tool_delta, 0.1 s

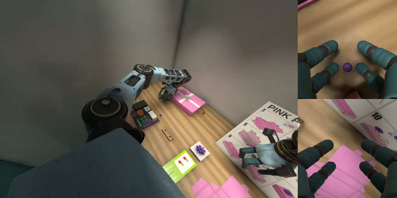R 394 447 85, 0 100 0, 94 0 -33, 36, tips 19 -26 131, 19 26 131, -19 26 131, -19 -26 131. L 97 536 536, -56 83 1, 1 0 100, 25, tips 19 21 131, 19 -21 131, -19 -21 131, -19 21 131. Base. Head 60 46. Camera 564, 0 72 69, 100 0 0

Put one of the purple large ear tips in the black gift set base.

R500500500500500500499t500501500i500500500m500500500r500500500 L501501500500500500498t500497500i500503500m500502500r500498500 B500500500 E499500
